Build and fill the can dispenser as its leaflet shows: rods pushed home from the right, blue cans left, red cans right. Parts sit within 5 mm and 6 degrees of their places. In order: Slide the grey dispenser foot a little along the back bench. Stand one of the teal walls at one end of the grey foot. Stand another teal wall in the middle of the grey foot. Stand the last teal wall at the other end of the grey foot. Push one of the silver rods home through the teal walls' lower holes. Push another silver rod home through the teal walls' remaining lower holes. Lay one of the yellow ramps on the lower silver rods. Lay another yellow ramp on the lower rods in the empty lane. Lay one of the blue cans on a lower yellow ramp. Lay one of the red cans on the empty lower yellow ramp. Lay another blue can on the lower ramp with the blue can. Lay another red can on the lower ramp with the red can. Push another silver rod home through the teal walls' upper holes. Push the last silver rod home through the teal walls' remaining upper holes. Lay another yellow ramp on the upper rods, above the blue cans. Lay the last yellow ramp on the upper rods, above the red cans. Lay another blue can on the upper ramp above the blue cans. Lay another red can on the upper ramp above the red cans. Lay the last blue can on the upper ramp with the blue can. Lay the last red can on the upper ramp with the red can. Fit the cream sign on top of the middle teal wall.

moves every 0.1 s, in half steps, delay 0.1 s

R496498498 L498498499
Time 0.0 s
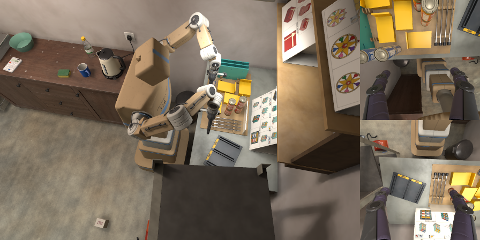C564 R539791393500600500519500598126t500426646i500574647e494713360 L545797463500600500482500402126t500575646i500426647e520715511

B499500497
B498499488
L496496500 B496498475
L495496497 B494498463
B492498452
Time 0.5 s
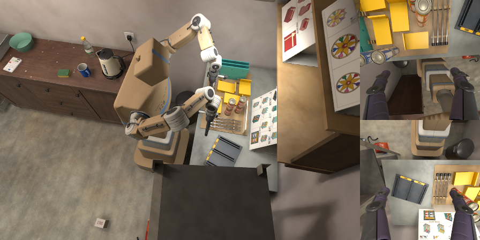C564 R536792388500600500523500597126t500426646i500574647e490713358 L545797458500600500477500403126t500575646i500426647e522715508

B490497443
B489496434
B488496426
B487496423
B486496422
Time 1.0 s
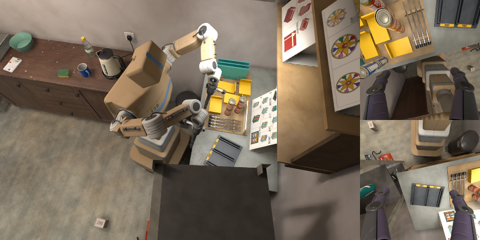C564 R516791368500600500545500589126t500426646i500574647e466713350 L541797434500600500455500411126t500575646i500426647e531714489

B486496419
B487496422
B488497427
R499498502 B488497433
B490497441
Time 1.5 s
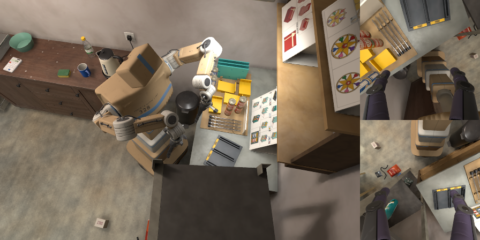C564 R488792351500600500568500573126t500426646i500574647e435713347 L530797407500600500432500427126t500575646i500426647e535715463

B492497451
B494498462
B495498474
B498499488
B501495497
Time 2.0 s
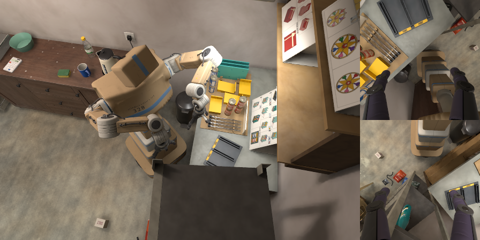C564 R471791346500600500578500563126t500426646i500574647e416713350 L521797395500600500422500437126t500575646i500426647e534715448

B503485500
B506471501
B508458501
B510449500
B512441500
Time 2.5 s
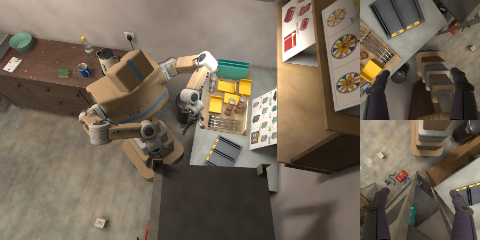C564 R462791335500600500578500562126t500426646i500574647e408713341 L512797384500600500422500437126t500575646i500426647e526714438

B513440500
B512439501
B511445500
B509453500
B507465500
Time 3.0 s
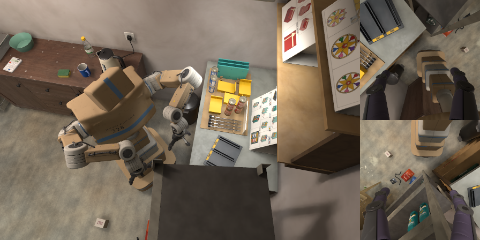C564 R442791311500600500578500562126t500426646i500574647e388713318 L492797360500600500422500437126t500575646i500426647e507715415

B504479500
hold
hold
hold
hold
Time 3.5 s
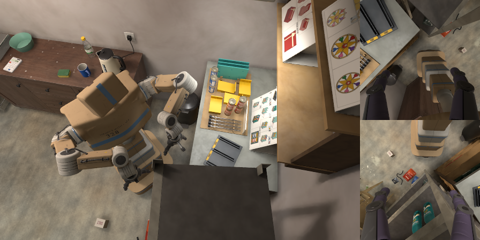C564 R438791306500600500578500563126t500426646i500574647e382713310 L488797355500600500422500437126t500575646i500426647e501715408

hold
hold
hold
hold
hold
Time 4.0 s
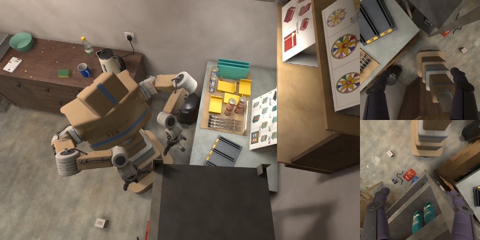C564 R438791305500600500578500563126t500426646i500574647e382713310 L487797355500600500422500437126t500575646i500426647e500715407

L494502499499498502500
L487510496499496506500
L477518493499492511500
L469528491499488515500
L459536488498484521500
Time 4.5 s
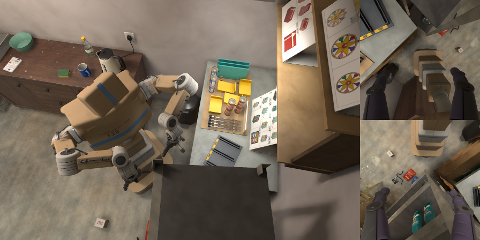C564 R438791305500600500578500563126t500426646i500574647e382713310 L484800353494600499425495434126t500575646i500426647e502717407

L449542486500480527500e535558484
L444544483500474531500e537570485
L436548481502468537500e539580488
L430546483504462542500e538586495
L426542483506456546500e538598499
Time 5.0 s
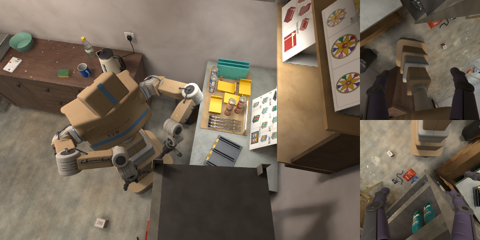C564 R438791305500600500578500563126t500426646i500574647e382713310 L470812349468595496446478419126t500575646i500426647e510732403

L426540483511450550500e537610507
L429536480515444555500e532616516
L437532479521438557500e528618525
L448526479525434557500e519618538
L461526480533430559500e511622546
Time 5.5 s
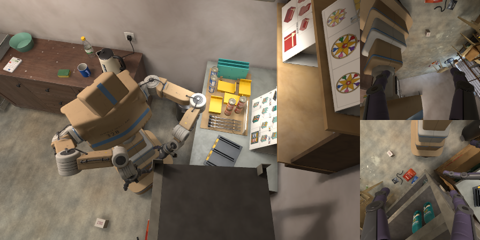C564 R438791306500600500578500563126t500426646i500574647e382713310 L451821343433573483502479402126t500575646i500426647e519759405

L476524481537428561500e504618555
L491528482541428561500e496610565
L506534487544428560500e488602572
L521538493545430558500e481590578
L533544501548432555500e478576580
